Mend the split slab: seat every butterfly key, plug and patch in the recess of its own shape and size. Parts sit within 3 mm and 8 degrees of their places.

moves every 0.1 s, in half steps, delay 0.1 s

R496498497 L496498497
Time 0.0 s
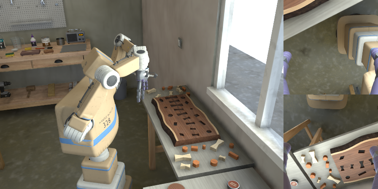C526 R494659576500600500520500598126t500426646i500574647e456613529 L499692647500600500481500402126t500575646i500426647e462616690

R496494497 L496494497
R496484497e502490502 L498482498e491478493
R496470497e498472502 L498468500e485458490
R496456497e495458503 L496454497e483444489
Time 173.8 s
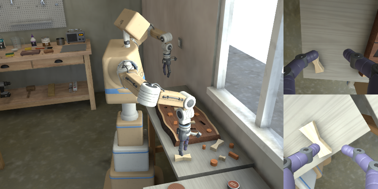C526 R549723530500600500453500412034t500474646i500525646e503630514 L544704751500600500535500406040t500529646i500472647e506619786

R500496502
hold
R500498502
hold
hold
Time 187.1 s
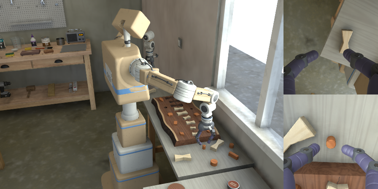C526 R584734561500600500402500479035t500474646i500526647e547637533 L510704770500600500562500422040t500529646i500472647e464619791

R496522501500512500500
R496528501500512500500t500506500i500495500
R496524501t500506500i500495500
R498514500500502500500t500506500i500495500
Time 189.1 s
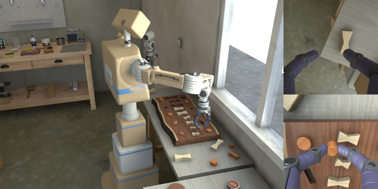C526 R583723591500600499401500483012t500488645i500516646e560631549 L510705770500600500562500422040t500529646i500472647e464619791

R494496606502498500500t500516492
R494498606
R497498605502498500500e530494597
R496498607e525490603
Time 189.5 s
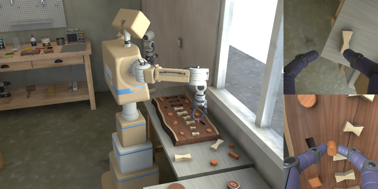C526 R583723613500600500402500482012t500487646i500516646e568630568 L510704770500600500562500422040t500529646i500472647e464619791

R497496605e517492604
R495496602502498498500
R495498604
R495498602500498500500
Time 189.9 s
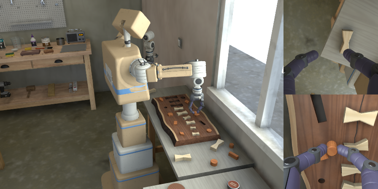C526 R582723635500600500402500481012t500487646i500516646e570629589 L510705770500600500562500422040t500529646i500472647e464619791

R495498602500498500500
R496498598
R496502584
R496502566502498498500
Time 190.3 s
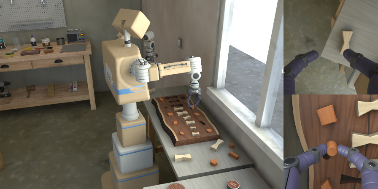C526 R582723656500600499402500480012t500487646i500516646e567631609 L510705771500600500562500422040t500529646i500472647e464619791

R497502546
R500500528
hold
R498498500
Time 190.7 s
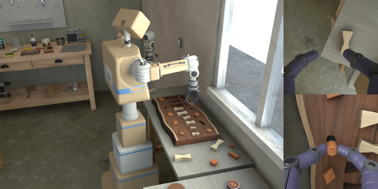C526 R582724663500600500402500479012t500487646i500516646e564632617 L510705770500600500562500422040t500529646i500472647e464619791

hold
hold
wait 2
R497498495
hold
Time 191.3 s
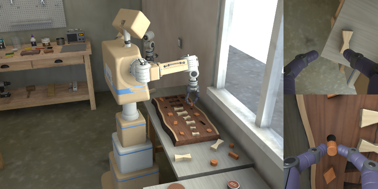C526 R582724663500600500402500479012t500487646i500516646e564632616 L510705771500600500562500422040t500529646i500472647e464619791

hold
hold
R501508494499500504500
R503520492501500506500
R501526494
